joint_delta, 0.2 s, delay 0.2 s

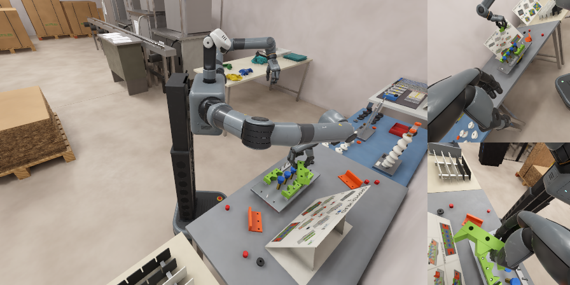R joints 89 86 -91 90 -66 107 36, 462 -348 305, 17 -18 -97, -96 20 -21, 19, tips 17 29 123, 25 64 124, 6 64 124, -13 42 57. L joints 44 117 -31 106 149 -76 -59, 450 378 410, 0 0 -100, -34 94 0, 47, tips 17 -15 124, 26 -78 124, 6 -78 125, -13 -40 66. Torso joints 730. Base. Camera 97 -982 898, -1 79 -61, 100 3 2

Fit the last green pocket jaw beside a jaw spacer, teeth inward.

R486363497455579421712486t503527490i499485494m500485493r500499501 L500500500500501500499499t500500500i500500500m500500500r500500500 B500500500
